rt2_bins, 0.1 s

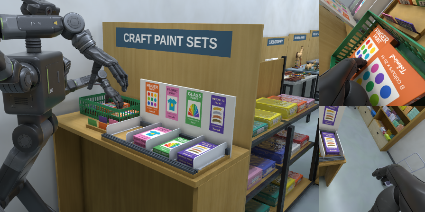R 381 -325 405, 0 0 -100, 100 0 0, 96, tips 15 -12 123, 21 106 124, 4 106 125, -13 107 122, -28 104 102. L 199 644 66, 9 12 -99, -76 65 1, 96, tips 16 17 119, 21 -114 118, 4 -113 119, -13 -112 118, -29 -109 99. Base. Camera 602 -1319 613, -4 96 -26, 100 5 2

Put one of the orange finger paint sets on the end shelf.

0 128 128 128 128 128 128 0 128 128 128 128 128 128 128 128 128 128 128 128 128 128 128 128 128 131 128 128 128 0 128 128 128 128 128 128 128 128 128 128 128 128 128 128 128 128 128 128
